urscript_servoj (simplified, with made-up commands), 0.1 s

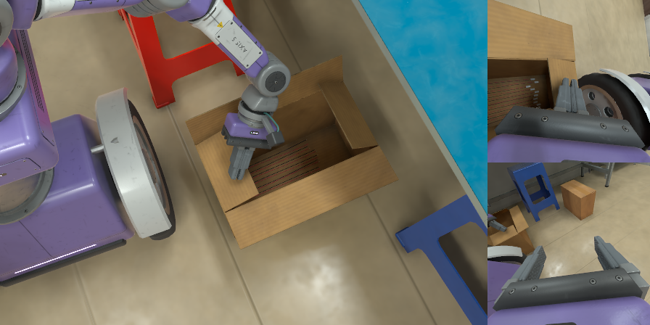R joints 31 71 1 116 100 42 -26, 384 -67 519, 37 79 -50, 91 -40 4, 94. L joints 115 107 53 52 140 -56 -97, 123 434 288, 49 -51 -70, -24 -86 45, 3. Torso joints 20. Camera 514 405 1436, -33 4 -94, 33 94 -7
right: servoj([0.5447, 1.2404, 0.0225, 2.0293, 1.7524, 0.7347, -0.4549])
right: rq_move(0)
left: servoj([2.0058, 1.8672, 0.9301, 0.9061, 2.4476, -0.9833, -1.7011])
left: rq_move(246)
set_torso([0.020])

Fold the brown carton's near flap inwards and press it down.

right: servoj([0.5441, 1.2368, 0.0231, 2.0327, 1.7532, 0.7342, -0.4545])
left: servoj([2.0755, 1.7355, 0.8930, 1.1364, 2.4602, -0.9184, -1.6124])
left: rq_move(137)
set_torso([0.019])
